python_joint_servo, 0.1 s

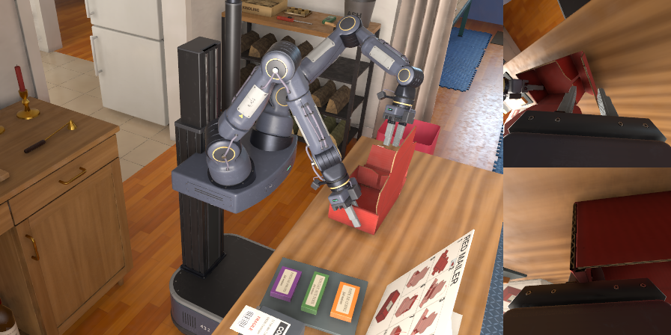R joints -33 38 -27 120 62 -11 -52, 507 -147 27, 57 -2 -82, 5 100 1, 13. L joints 38 37 56 90 -29 68 -3, 494 176 138, 1 -40 -91, 44 83 -36, 40. Torso joints 492. Base. Camera 783 -1352 990, -39 74 -55, 87 49 3
right.servo_j([-0.578, 0.659, -0.479, 2.095, 1.083, -0.193, -0.912])
right.gripper.move(0.013)
left.servo_j([0.659, 0.653, 0.970, 1.570, -0.505, 1.182, -0.059])
left.gripper.move(0.040)
torso.move(0.492)
base.move(0.000, 0.000, 0.000)

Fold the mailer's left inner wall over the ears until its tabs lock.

right.servo_j([-0.488, 0.663, -0.375, 2.106, 0.983, -0.277, -0.841])
left.servo_j([0.772, 0.621, 0.956, 1.597, -0.427, 1.106, 0.040])
